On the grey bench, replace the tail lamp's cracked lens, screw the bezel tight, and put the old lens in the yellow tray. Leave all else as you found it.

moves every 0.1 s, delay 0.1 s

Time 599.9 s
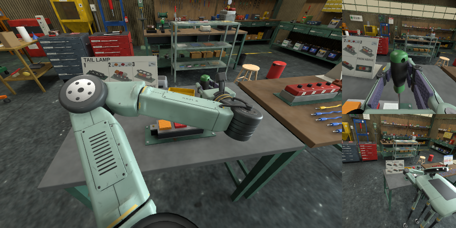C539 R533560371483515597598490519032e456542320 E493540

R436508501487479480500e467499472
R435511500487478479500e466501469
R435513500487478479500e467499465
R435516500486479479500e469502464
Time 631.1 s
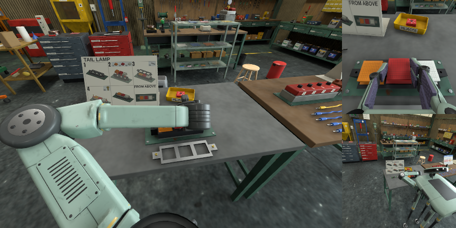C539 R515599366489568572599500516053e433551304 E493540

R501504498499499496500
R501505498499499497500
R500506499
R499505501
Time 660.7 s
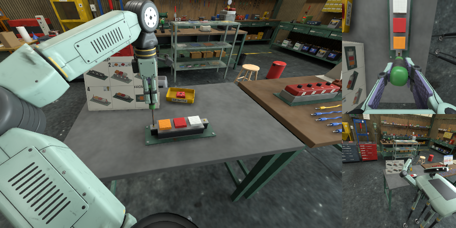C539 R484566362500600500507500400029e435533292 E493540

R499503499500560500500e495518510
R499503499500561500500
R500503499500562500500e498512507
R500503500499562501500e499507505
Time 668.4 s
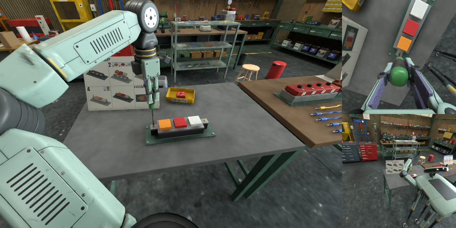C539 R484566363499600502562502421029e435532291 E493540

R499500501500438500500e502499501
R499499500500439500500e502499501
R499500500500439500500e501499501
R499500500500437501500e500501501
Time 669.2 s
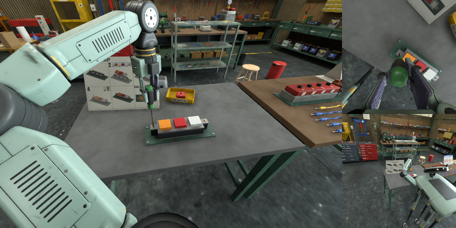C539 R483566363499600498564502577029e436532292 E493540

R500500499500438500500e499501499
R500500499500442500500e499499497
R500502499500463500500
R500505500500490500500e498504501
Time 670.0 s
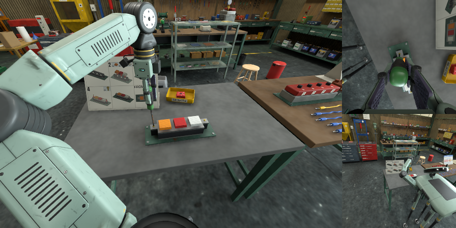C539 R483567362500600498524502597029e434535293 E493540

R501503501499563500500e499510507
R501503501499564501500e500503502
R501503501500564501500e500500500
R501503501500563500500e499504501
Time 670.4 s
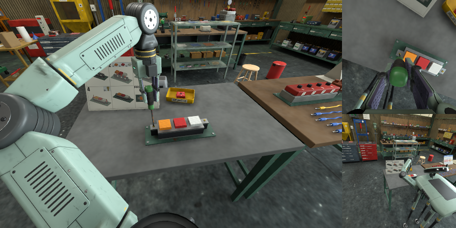C539 R484567363498600500591502542029e434540297 E493540

R501503501499562500500e498503499
R501502500499563500500e499500498
R501503499500563500500e498503500
R500503499500562500500e497503499
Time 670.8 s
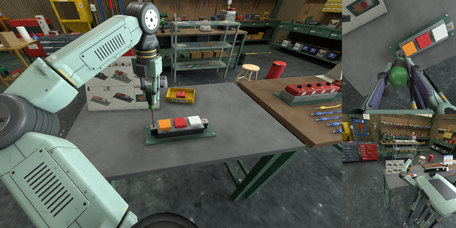C539 R484567363498600501590502457029e434540297 E493540

R500502500500563500500e497505500
R500502500499563500500e499501499
R500502500499563500500e499503500
R500502499500562501500e498500497
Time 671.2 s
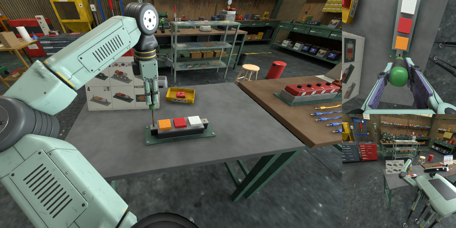C539 R484567362500600502523502403029e433541296 E493540

R500502499500564500500e498501498
R499502499500564500500e498502499
R499502500500563500500e499501499
R499502500500563500500e499503501
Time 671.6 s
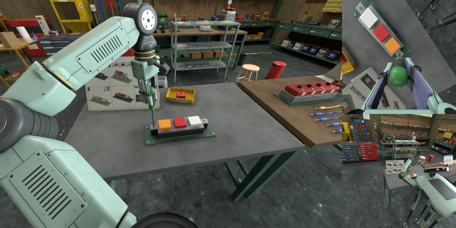C539 R484567362502600501430502428029e432542296 E493540

R499502500500563500500e500500500
R499502500500559500500
R499502500500538501500e500505503
R500502501500515500500
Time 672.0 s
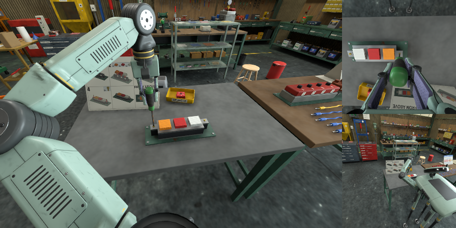C539 R484567362502600500400502492029e432543297 E493540

R500502500500503500500
hold
hold
R500499501
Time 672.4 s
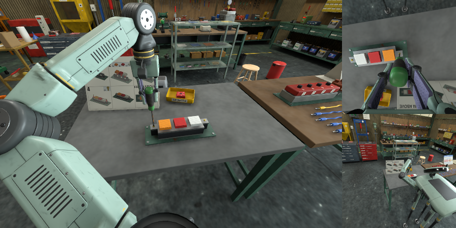C539 R484567362502600500400502498029e432543297 E493540

R500497501500496500500
R500496500500476500500
R500498500500453500500
R501499500500441500500
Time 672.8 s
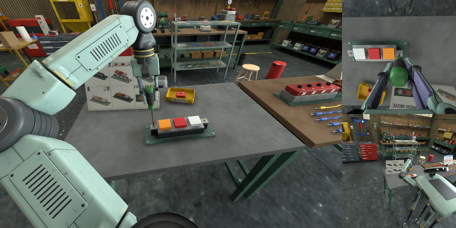C539 R484566362502600500403502475029e433541296 E493540

R501500500500439500500e505474484
R501499500501439500500e504483489
R500499501501438500500e502492495
R500500502500438500500e501499500
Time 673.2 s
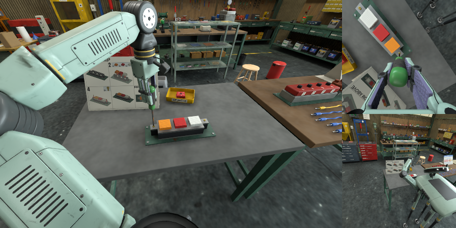C539 R484566362501600502457502410029e434533291 E493540

R500500501500437500500e501501503
R500500500500439500500e502498500
R500500501501439500500e502498500
R499500501501438500500e501501503
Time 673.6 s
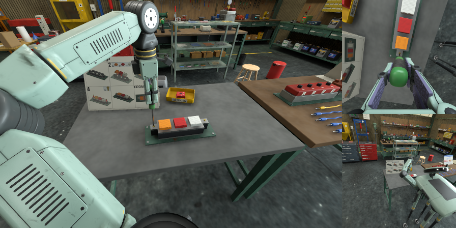C539 R484566362499600502544502410029e435532291 E493540

R500500501500439500500e501499502
R499500501500438499500e502499502
R499500500500438500500e501501503
R499500500500439500500e501500501
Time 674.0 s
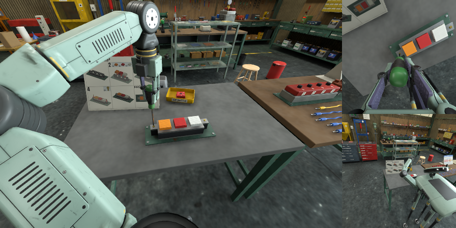C539 R484566363498600501597502477029e435532292 E493540

R499500500500439500500e501499501
R499500499500437500500e501497499
R499500499500438500500e500500500
R499500499500439500500e500499499
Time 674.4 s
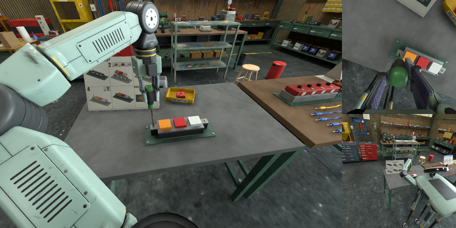C539 R484566363498600499579502561029e436532292 E493540

R499500499500439500500e500499499
R499499499500437501500e499502500
R500500499500442500500
R500503500500464500500e500496496
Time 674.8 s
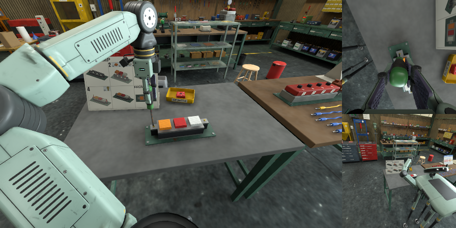C539 R483566362500600498503502600029e436532292 E493540

R500505500500489500500
R501504500500522500500
R500503501500547500500
R500503501499560500500e496518512
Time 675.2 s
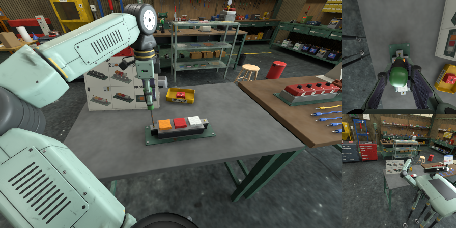C539 R483567362500600498503502600029e435532292 E493540

R500503501499563500500
R501503501500564500500
R501503501500564500500e498512507
R501503501500563500500e499506503
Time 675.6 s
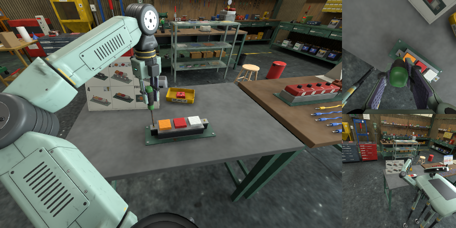C539 R483567363499600499579502561029e434540296 E493540

R501503500499562501500e500500499
R501502500499563500500e499504501
R501502500499563500500e498502499
R501502500500564500500e497504499
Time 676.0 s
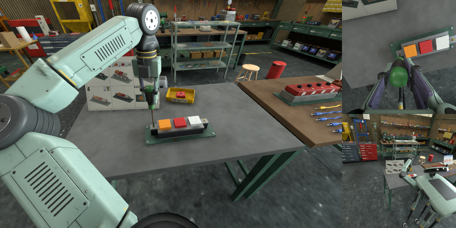C539 R484567363498600501597502477029e433541297 E493540

R501502499500562500500e498500497
R500502500500563500500e498501497
R500502500499563500500e498502498
R500502499500563500500e498501498
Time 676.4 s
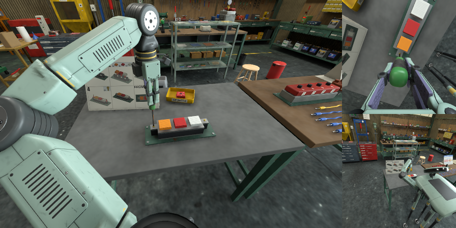C539 R484567363499600502544502410029e433541296 E493540

R500502499500563500500e498503499
R499502499500563500500e498501498
R499502500500562501500e499502500
R499502500500563501500e499501500
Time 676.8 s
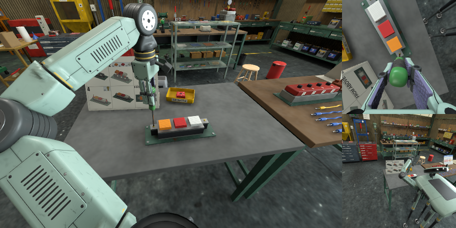C539 R484567362501600502458502410029e432542296 E493540

R499502500499563500500e500500500
R498502500499563500500e499502500
R499502500500557500500e500499499
R499502500500539500500e500496497
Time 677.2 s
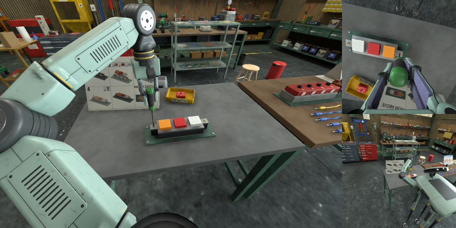C539 R484567362502600500401502484029e432542296 E493540

hold
R500502500
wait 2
R500499500500501500500
R500497500500497500500
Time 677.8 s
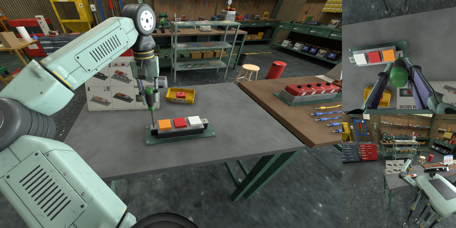C539 R484568362502600500400502498029e432541295 E493540

R500496500500476500500
R501498500500453500500
R501499500500440500500
R501500500500438500500e504484489
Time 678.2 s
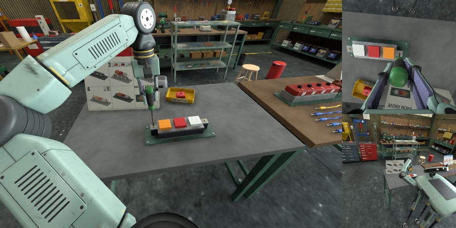C539 R484567362502600500406502465029e433537293 E493540

R501500501501438500500e501496497
R500500501501439500500e501498499
R500500501500438500500e501499501
R500499501500439500500e501501503
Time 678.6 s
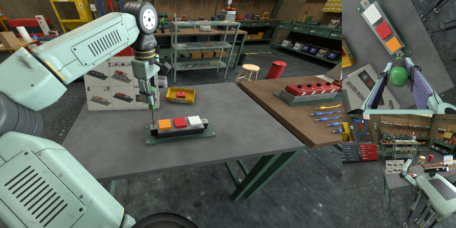C539 R484567362501600502478502402029e434532290 E493540

R500499501500438500500e501501503
R499500501500438500500e501500502
R500500501500439500500e502499502
R500500501500437500500e503497501
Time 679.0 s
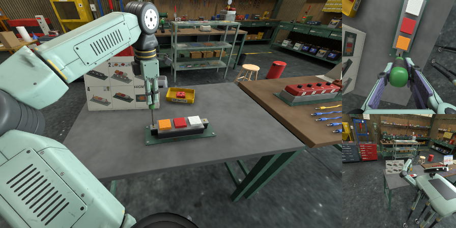C539 R484567362499600502552502415029e435533291 E493540

R499500500500437500500e502498501
R499500500501439500500e501499501
R499500500501439500500e501501502
R499500500500438500500e501501502
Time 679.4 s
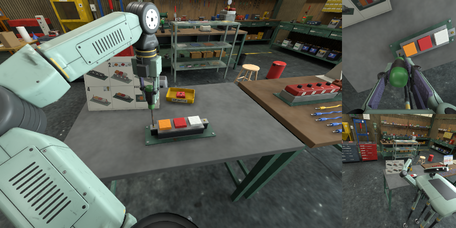C539 R484567363498600500599502487029e435532292 E493540

R499500500500438500500e502497500
R499500500500437500500e500499500
R499500499500437500500e500498498
R499500499500439500500e499500499
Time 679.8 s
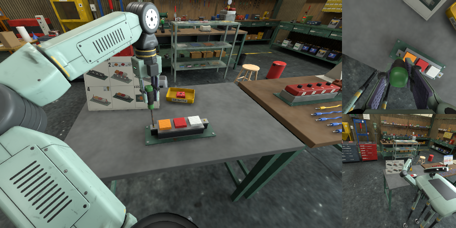C539 R483567363498600499572502570029e436532292 E493540

R499500499500439500500e498503500
R500500499500442500500e499501498
R500503499500463500500
R500504499500489500500
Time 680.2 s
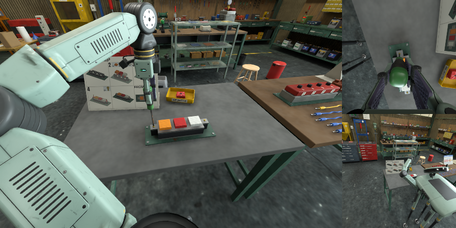C539 R483567362500600498494502600029e435532292 E493540

R500503500500522500500
R500503501499548500500
R501503502499561500500e497517513
R501503501499563500500
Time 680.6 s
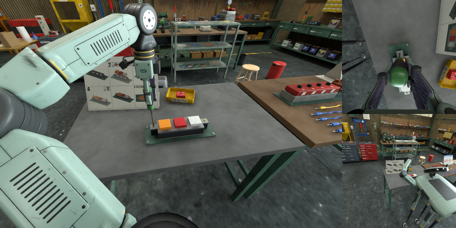C539 R483567362500600498513502599029e435534293 E493540

R501503501500564500500
R501503501500564500500e498511506
R501503501499563500500e499505502
R501503500499563501500e499500499
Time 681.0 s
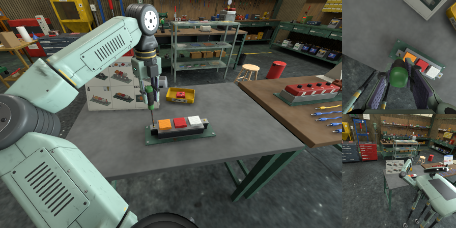C539 R484567363498600499585502552029e434540297 E493540

R501503500500562500500e498504501
R500503500500563500500e498502498
R500503500499564500500e498502498
R500503500499563501500e498502499
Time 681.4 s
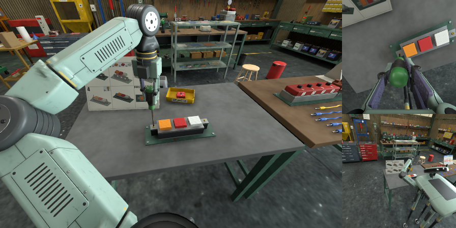C539 R484568363498600501594502467029e433541297 E493540

R501502499500563500500e498500497
R500502499500563500500e497504499
R500502499500563500500e498503499
R500502500499563501500e498505501
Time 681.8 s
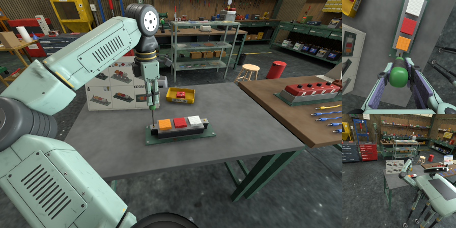C539 R484568362500600503533503406029e432541296 E493540

R499502499500564501500e499501499
R499502499500563500500e498502499
R499502499500562500500e499501499
R499502500499562500500e500497498
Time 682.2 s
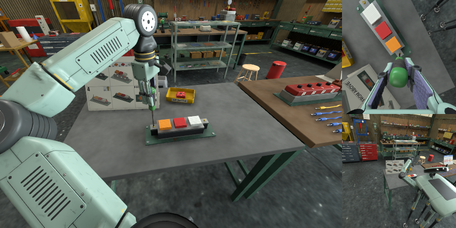C539 R484568362501600502447503415029e432542295 E493540

R499502500499563500500e500500500
R499502500500559500500e501499501
R500502500500538500500
R500502500500516500500
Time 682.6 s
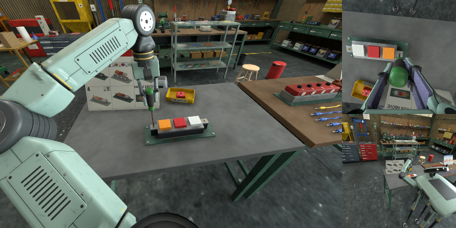C539 R484568362503600500401503484029e432542295 E493540

hold
hold
R500499501
R500497501500496500500e502493498
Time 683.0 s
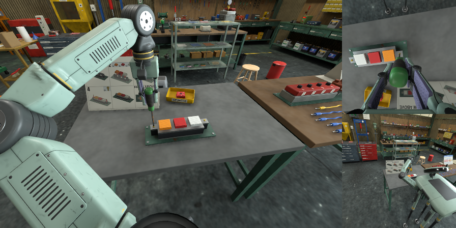C539 R484568362503600500400503498029e432542296 E493540

R501496500500476500500e503485492
R501497499500453501500
R501499500500441500500
R500500501500439500500e503487491
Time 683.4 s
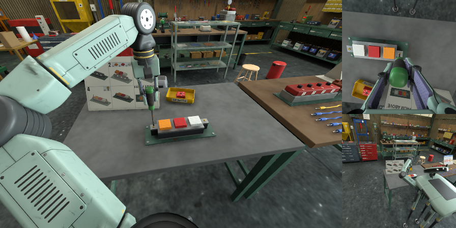C539 R484567362502600500406502465029e433537293 E493540

R501500501500438500500e501495497
R501500501501438500500e500498499
R500500501501438500500e500501501
R499500501500439500500e501499500
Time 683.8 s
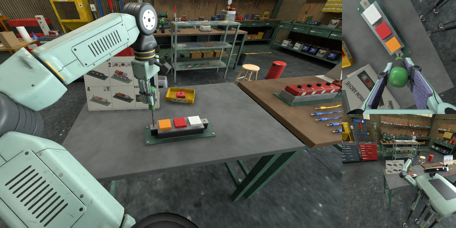C539 R484567362501600502468502405029e434533290 E493540

R500500501500438500500e502498501
R500500501500438500500e502500503
R500500500500438500500e502498501
R499500501500438500500e502498501
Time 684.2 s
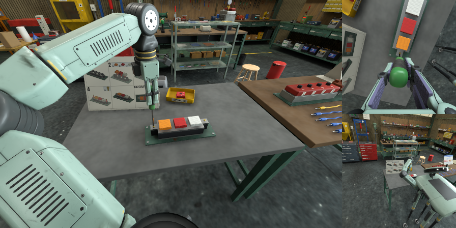C539 R484567362499600502553502415029e434533291 E493540

R499499501501439500500e502498501
R499500500501439500500e502499501
R499500500500438500500e501501503
R499500500500438500500e501499502
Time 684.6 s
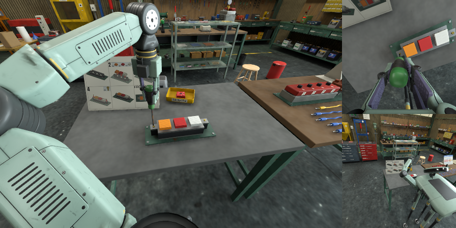C539 R484567363498600501599502488029e435532291 E493540

R499500500500439500500e501499501
R499500499500439500500e500500500
R499500499500439500500e500500499
R499500499500439500500e499501500
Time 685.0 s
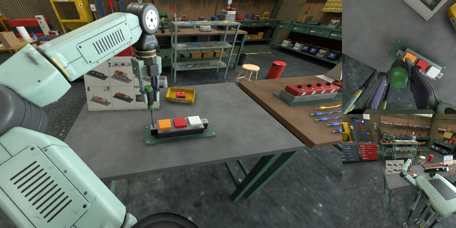C539 R483567362498600499572502569029e436532292 E493540

R500500499500439500500e499501499
R500500499500442500500e499500499
R500503499500462500500
R500506500500490500500
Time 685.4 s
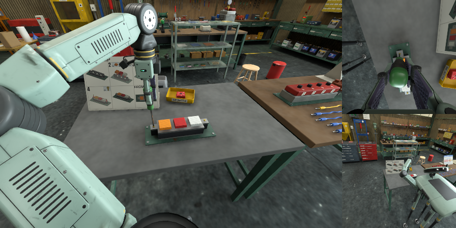C539 R483567362500600498494502600029e435532292 E493540

R500506500500522500500
R500505501499547500500
R501505502499560500500
R501504502499564500500
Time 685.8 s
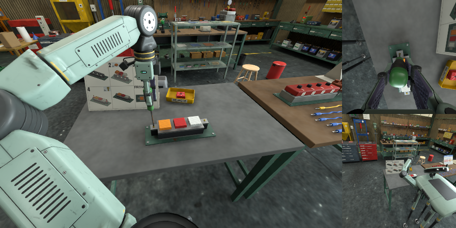C539 R483568362500600498513502599029e434535293 E493540

R501504501500564500500e497517509
R500504501500563500500e498506502
R501504500500562500500e498505501
R501504500499562501500e499502500
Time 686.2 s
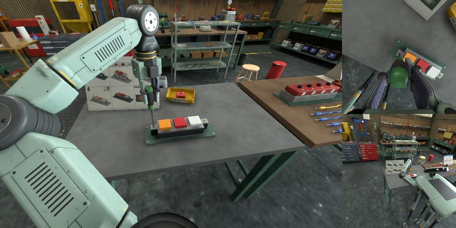C539 R484568363498600500585502552029e433541297 E493540

R501504500499563501500e499501499
R501504500499562500500e498502498
R500504500499562500500e498501497
R500504500499564500500e497504499
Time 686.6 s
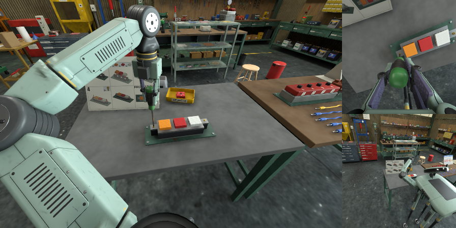C539 R484568363498600501595502468029e433541297 E493540

R500504500500562500500e497503498
R500504500500564500500e497506500
R500504499500563501500e498502498
R500504499499559501500e498505501
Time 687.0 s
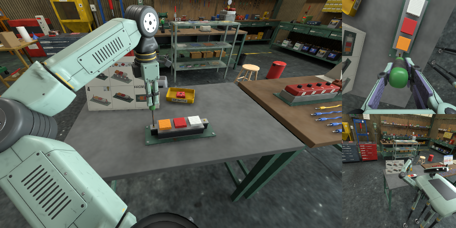C539 R484568362500600503534503406029e432542296 E493540

R500504500499539500500e498506502
Re499505502
R500503501500504500500
R500503500
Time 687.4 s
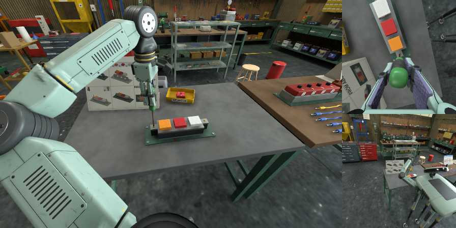C539 R484568362501600502479502402029e432543296 E493540

hold
R499503500500503500500
R499504500500517500500e499495495
R500505500500532500500e499498497
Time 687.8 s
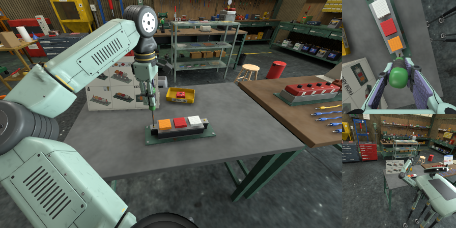C539 R484568362501600502478503403029e432543296 E493540

R500505500500540501500e499497497
R500504500500542501500e499501500
R499504500499543500500e499506503
R499504500499540500500e500501500
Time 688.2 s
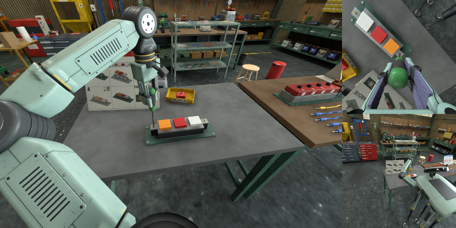C539 R484569362502600502428503430029e431543295 E493540

R499503501500526500500e500496497
R500503500500510500500
hold
hold
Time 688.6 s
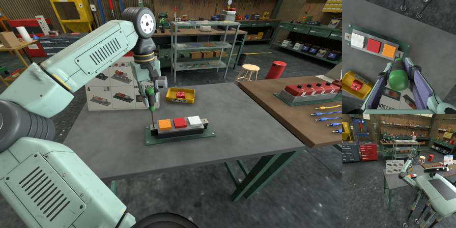C539 R484569362503600501411503454028e431542295 E493540

R500502501500501500492
hold
hold
hold
